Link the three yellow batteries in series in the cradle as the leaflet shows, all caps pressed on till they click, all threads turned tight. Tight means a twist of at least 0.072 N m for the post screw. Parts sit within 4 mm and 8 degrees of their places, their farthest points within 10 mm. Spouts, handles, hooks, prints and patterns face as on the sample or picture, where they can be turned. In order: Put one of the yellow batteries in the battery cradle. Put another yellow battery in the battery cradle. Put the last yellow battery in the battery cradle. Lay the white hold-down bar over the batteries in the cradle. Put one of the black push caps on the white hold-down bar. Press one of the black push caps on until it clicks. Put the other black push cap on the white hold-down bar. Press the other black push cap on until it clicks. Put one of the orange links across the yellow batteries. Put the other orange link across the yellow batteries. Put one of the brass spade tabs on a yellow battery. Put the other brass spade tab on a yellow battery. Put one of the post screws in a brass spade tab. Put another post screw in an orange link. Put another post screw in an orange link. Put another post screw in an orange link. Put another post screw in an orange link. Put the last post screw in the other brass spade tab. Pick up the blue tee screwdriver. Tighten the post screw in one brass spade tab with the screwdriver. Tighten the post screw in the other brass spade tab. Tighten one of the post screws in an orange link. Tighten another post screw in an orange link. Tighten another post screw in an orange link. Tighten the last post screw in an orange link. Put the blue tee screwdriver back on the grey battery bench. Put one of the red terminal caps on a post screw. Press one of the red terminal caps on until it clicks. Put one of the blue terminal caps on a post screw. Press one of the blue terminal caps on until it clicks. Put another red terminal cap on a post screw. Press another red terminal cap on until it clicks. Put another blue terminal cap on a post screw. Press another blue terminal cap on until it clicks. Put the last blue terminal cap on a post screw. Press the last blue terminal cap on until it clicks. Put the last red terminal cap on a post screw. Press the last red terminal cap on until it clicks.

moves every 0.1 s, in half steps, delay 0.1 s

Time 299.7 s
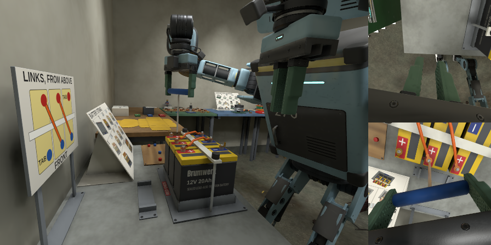C511 R495503398500600500572500430099e505468472 L541504320500600500490500599020e603464276

R500516500
R502514500
R500512500500504500500
R500508500500524500500
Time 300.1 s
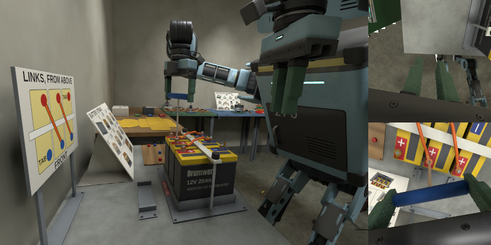C511 R495506398500600500571500430099e505470473 L541504320500600500490500599020e603464276

R500504500500552500500
R500506500500582500500e502492502
R500506500500604500500
R500504500500614500500e504486504
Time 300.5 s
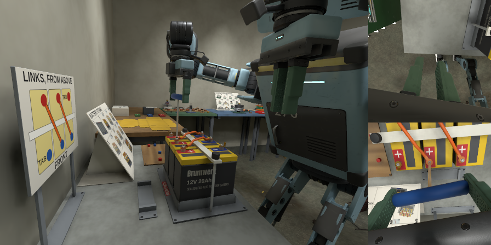C511 R495507398500600500522500402099e505468473 L541504320499600500490500599020e603463276

R498504500500616500500
R498504500500616500500
R498504500500616500500e504486502
R498504500500618500500
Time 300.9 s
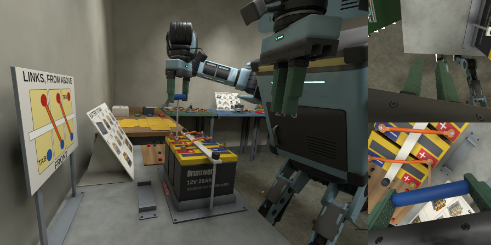C511 R495507398500600500439500421099e506465473 L541504320500600500490500599020e603464276

R498504500500616500500
R500504500500616502500e504486500
R500504500500616502500
R498504500500616500500e504486500
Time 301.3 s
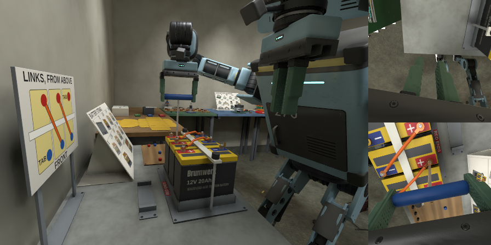C511 R495507398500600500400500496099e506463474 L541504320500600500490500599020e603464276

R498504500500616500500
R498504500500616500500e506482502
R500504500500616502500
R500504500500616502500
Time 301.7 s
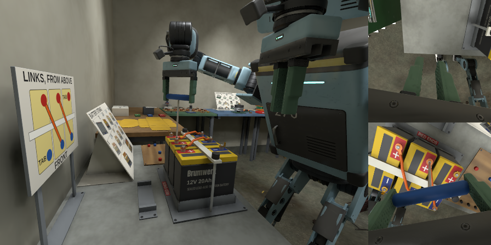C511 R495507398500600500433500574099e508459474 L541504320500600500490500599020e603464276

R498504500500616500500e506484500
R498504502500618500500
R500504500502618502500
R500504500502614502500e506482498
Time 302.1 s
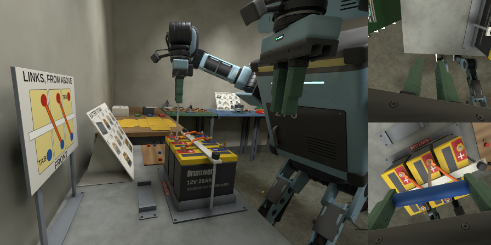C511 R495507398500600500515500599099e509456474 L541504320500600500490500599020e603464276

R500504502500612500500
R500504502500594500500
R500502500502568500500e506486498
R500496500502536500500
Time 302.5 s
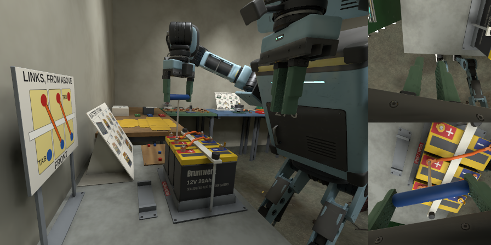C511 R495507398500600500575500567099e510453474 L541505320500600500490500599020e603464276

R500490500502508500500
R500488502500476500500
R500494500500446500500
R500500500500418500500e496510500
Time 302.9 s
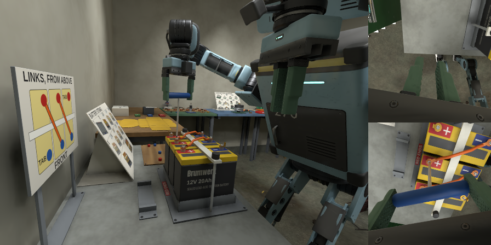C511 R495505399500600500564500577099e510453474 L541504320500600500490500599020e603464276

R498500500500396500500
R498500500500386500500
R500500500500386498500e494514500
R500500500500384498500
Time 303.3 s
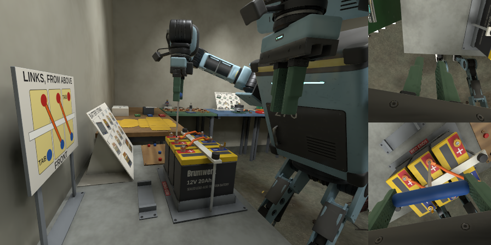C511 R495505399500600500487500599099e509456474 L541504320500600500490500599020e603464276

R500498498500384500500
R500500498500384500500e494516498
R500500498500384500500
R500500500500384500500e496514502
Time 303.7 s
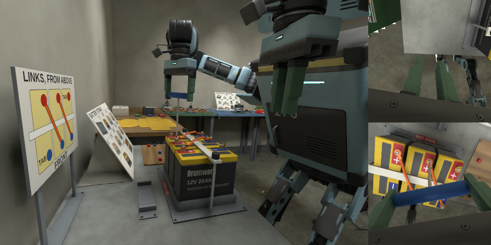C511 R495505398500600500416500554099e507460473 L541504320500600500490500599020e603464276

R500500500500384500500
R500500500500386500500e496514500
R500500500500384500500
R500498500500384500500e496514500
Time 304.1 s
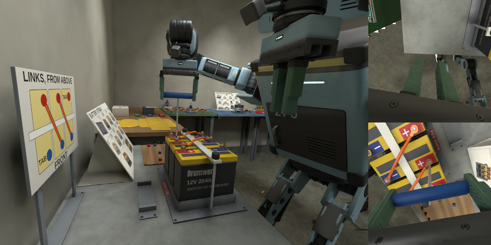C511 R495505398500600500405500469099e506463473 L541504320500600500490500599020e603464276

R500498500500386500500
R500500500500384500500e498508500
R502502500500384500500
R502500500500384500500
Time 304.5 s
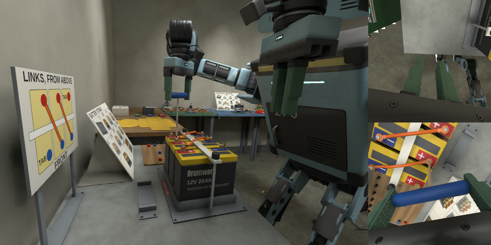C511 R495505398500600500462500407099e506466473 L541505320500600500490500599020e603464276

R500500500500384500500e496512494
R500500500500384500500
R500498500500388500500e498508498
R500498500500408500500
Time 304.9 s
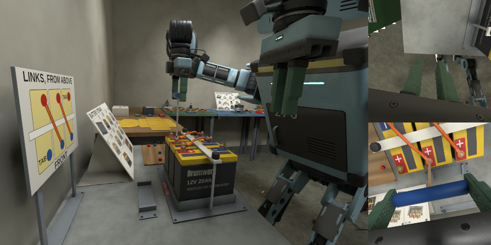C511 R495505398500600500546500411099e505469473 L541504320500600500490500599020e603464276

R500500500500434500500
R500508500500464500500
R502514500
R500510500500498500500
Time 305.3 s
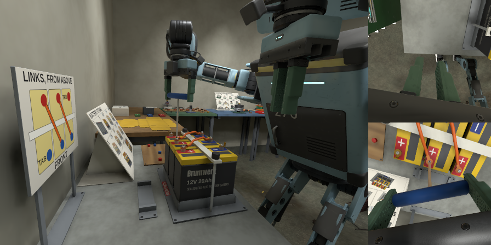C511 R495507398500600500572500430099e504471472 L541504320500600500490500599020e603464276

hold
R500502500
hold
R500502500500504500500
R500504500500526500500
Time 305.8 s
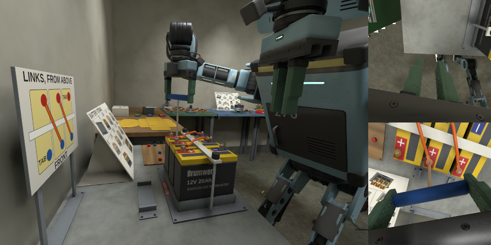C511 R495507398500600500571500430099e504471472 L541504320500600500490500599020e603464276

R500504500500552500500e502492502
R500504500500582500500
R500504500500604500500e502490500
R500504500500614500500
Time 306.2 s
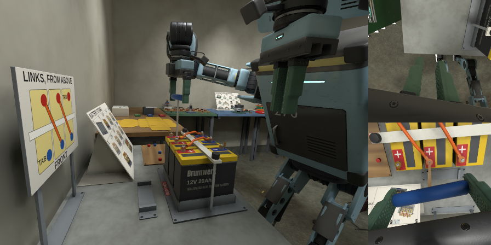C511 R495507398500600500522500402099e505469473 L541504320500600500490500599020e603464276

R498504500500616500500e504486504
R498504500500618500500
R498504500500618500500
R498504500500618500500e504488504
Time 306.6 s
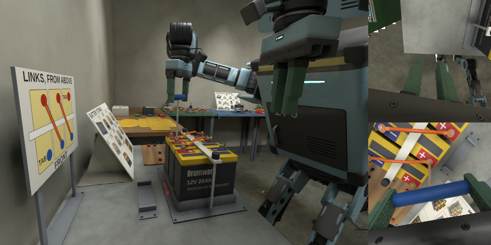C511 R495507398500600500439500421099e505467473 L541504320500600500490500599020e603464276

R498504500500616500500
R500504500500616500500
R500504500500618502500e504486502
R498504500500618500500
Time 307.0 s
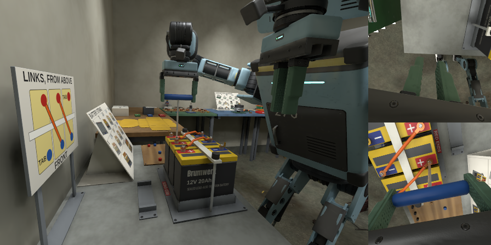C511 R495507398500600500400500496099e506464474 L541504320500600500490500599020e603464276

R498504500500616500500e504486500
R498504500500616502500
R500504500500616502500e506484502
R500504500500616502500
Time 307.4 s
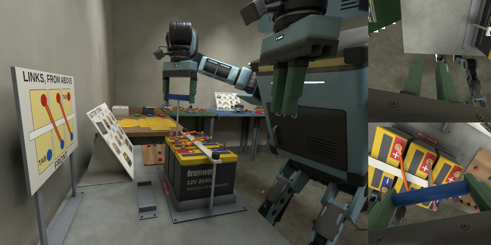C511 R495507398500600500433500574099e507460474 L541504320500600500490500599020e603464276

R498504500500616500500e506482500
R498504500500616500500
R500504500500616502500
R500504500502616502500e506482498
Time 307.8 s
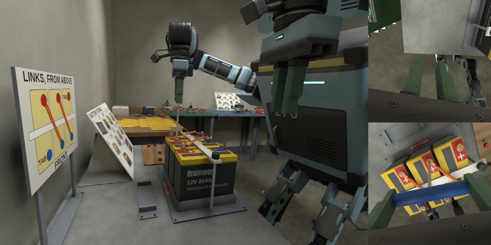C511 R495507398500600500514500599099e508457474 L541504320500600500490500599020e603464276

R500504502500612500500
R500504502500594500500
R500504500502568500500e504488496
R500498500502538500500
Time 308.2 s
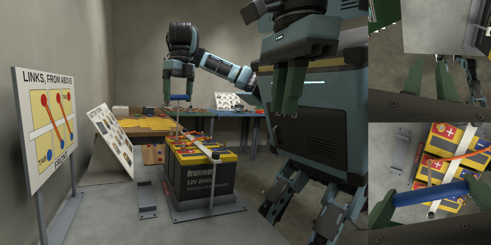C511 R495507398500600500574500567099e509454474 L541504320500600500490500599020e603464276

R500492500502508500500
R500492502500476500500
R500496502500448500500
R500498500500420500500e496510500
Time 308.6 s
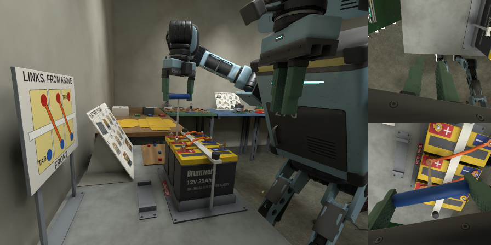C511 R495506399500600500564500577099e509454474 L541504320500600500490500599020e603464276

R498498498500398500500
R498500498500386500500e494516500
R500500500500384500500
R500500500500384500500e494516500
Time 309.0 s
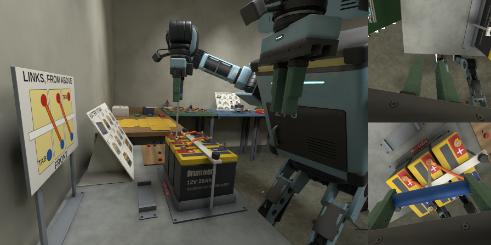C511 R495506398500600500487500599099e508458474 L541504320500600500490500599020e603464276

R500500500500386500500
R500500500500386500500e496512500
R500500500500384500500
R500498500500384500500
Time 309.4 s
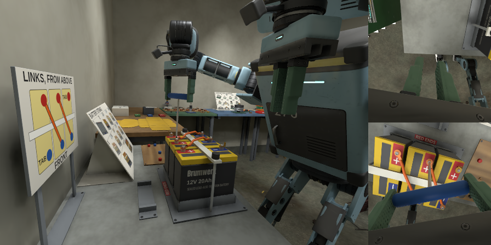C511 R495506398500600500416500554099e507461474 L541504320500600500490500599020e603464276

R500500500502384500500e496512498
R500500498502384500500
R500500498500386500500
R500500500500384500500e498510502
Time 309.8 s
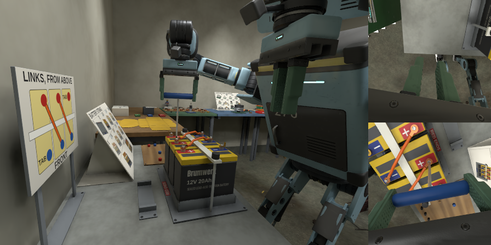C511 R495506398500600500405500470099e506465473 L541504320500600500490500599020e603464276

R500500500500384500500
R502498500500384500500
R502500500500384500500e496512496
R500500500500384500500
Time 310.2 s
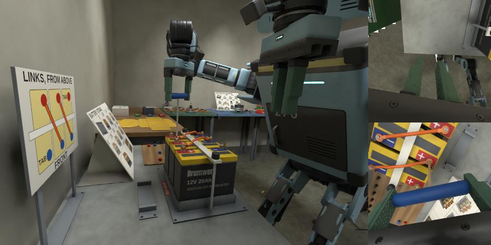C511 R495506398500600500463500407099e505467473 L541504320500600500490500599020e603464276

R500500500500384500500e498508498
R500502500500386500500
R500498500500390500500
R502498500500408500500e498508498
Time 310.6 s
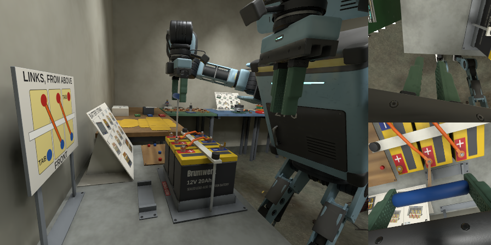C511 R495506398500600500546500411099e505470472 L541504320500600500490500599020e603464276

R500502500500432500500
R500506500500464500500
R500510500
R500508500500498500500
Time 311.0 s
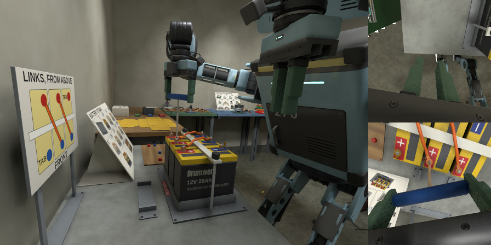C511 R495507398500600500572500430099e504471472 L541504320500600500490500599020e603464276

R500504500
hold
hold
R500504500500526500500
R500504500500556500500e500494502
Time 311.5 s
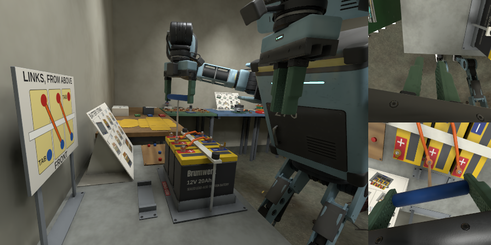C511 R495507398500600500571500429099e504471472 L541504320500600500490500599020e603464276

R500504500500584500500
R500504500500606500500e504488502
R500504500500614500500
R500504500500616500500e502490500
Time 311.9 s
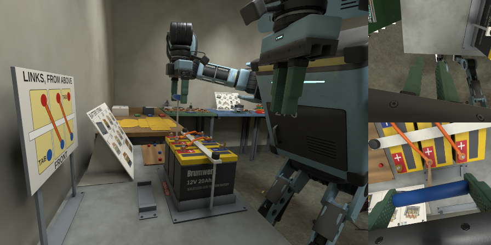C511 R495507398500600500511500401099e505469473 L541504320500600500490500599020e603463276

R498504500500616500500
R498504500500616500500e504488504
R498504500500616500500
R498504500500618500500e504486502
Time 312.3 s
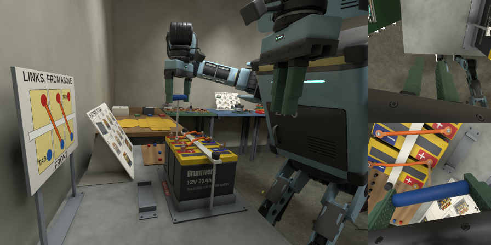C511 R495507398500600500431500428099e505467473 L541505320500600500490500599020e603464276

R498504500500618500500
R500504500500618502500
R500506500500616502500e504486502
R498506500500614500500
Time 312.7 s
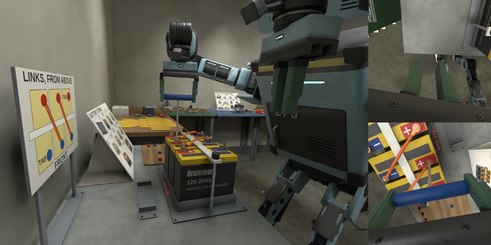C511 R495507398500600500400500507099e506463473 L541504320500600500490500599020e603464276

R498506500500616500500
R498506500500616502500e504488502
R498506500500616502500
R498506502500616502500e506482500
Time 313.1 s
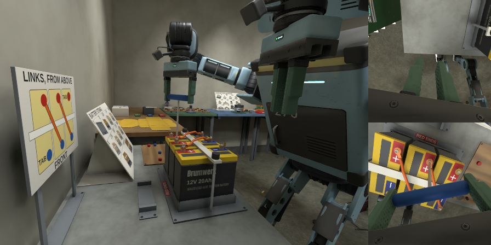C511 R495507398500600500442500581099e507461474 L541504320500600500490500599020e603464276

R498506502500616500500
R500506502500616500500
R500506500502616502500e506482500
R500506500502612500500
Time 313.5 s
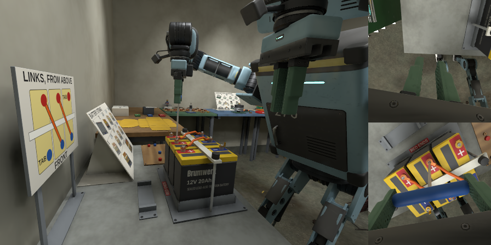C511 R495507398500600500525500597099e508457474 L541504320500600500490500599020e603464276

R500506500500592500500
R500504502500568500500e506486500
R500498502500538500500
R500494500502508500500
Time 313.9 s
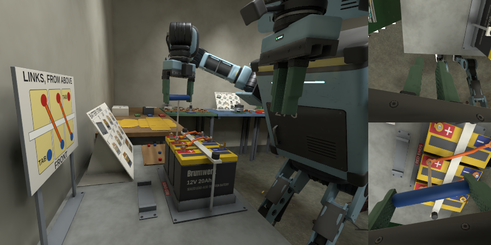C511 R495507399500600500577500564099e509454474 L541505320500600500490500599020e603464276

R500492500502476500500
R500494500500448500500
R498498500500418500500
R498500500500396500500e494514500
